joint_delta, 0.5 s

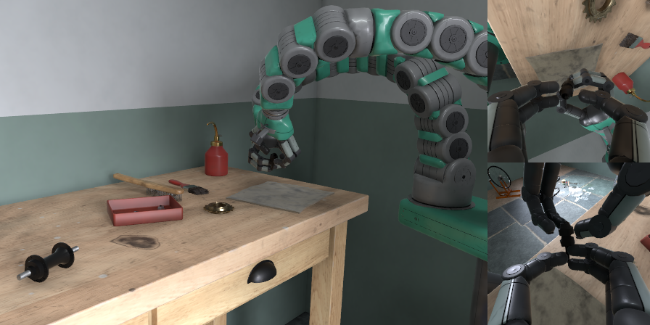R joints 6 8 31 23 -2 22 -12, 594 -244 110, 28 77 -57, 94 -34 0, 0, tips 0 -10 129, 12 7 130, -12 6 130. L joints -28 16 4 11 31 30 138, 598 -231 140, -26 -52 -81, 50 -79 35, 25, tips 0 22 129, 12 -20 131, -12 -20 131. Camera 1131 804 357, -39 -90 -20, -92 40 2

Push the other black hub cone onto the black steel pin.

Rt500502498i500499499m500497499 L503499501498498504502504t500502500i500498500m500497500
